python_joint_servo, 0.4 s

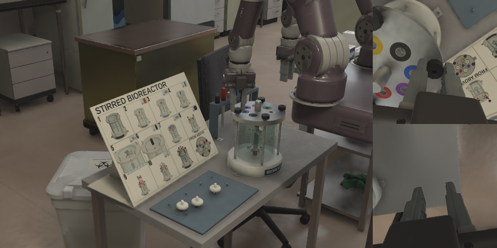R joints 20 28 27 99 0 25 -20, 413 -316 233, 0 0 -100, -1 -100 0, 30. L joints -23 25 31 103 0 21 156, 383 53 228, 0 0 -100, 73 68 0, 23. Torso joints 842. Base. Camera -407 1241 782, 59 -70 -40, -76 -65 0
right.servo_j([0.346, 0.497, 0.466, 1.735, 0.007, 0.440, -0.346])
right.gripper.move(0.030)
left.servo_j([-0.396, 0.430, 0.541, 1.795, 0.001, 0.373, 2.720])
left.gripper.move(0.023)
torso.move(0.842)
base.move(0.000, 0.000, 0.000)

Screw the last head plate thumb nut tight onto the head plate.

right.servo_j([0.345, 0.499, 0.465, 1.732, 0.006, 0.442, -0.345])
left.servo_j([-0.391, 0.428, 0.549, 1.790, 0.014, 0.365, 1.787])
left.gripper.move(0.000)
